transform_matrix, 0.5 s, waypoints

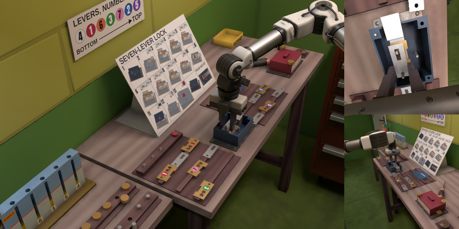R 670 129 38, -1 0 -100, -99 -11 1, 25. Base. Camera 107 1068 882, 52 -61 -59, -78 -63 -4
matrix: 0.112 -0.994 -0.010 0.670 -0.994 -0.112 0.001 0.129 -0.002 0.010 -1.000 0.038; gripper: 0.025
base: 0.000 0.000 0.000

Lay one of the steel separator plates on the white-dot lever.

matrix: 0.102 -0.995 -0.010 0.670 -0.995 -0.102 -0.004 0.129 0.003 0.010 -1.000 0.017; gripper: 0.000
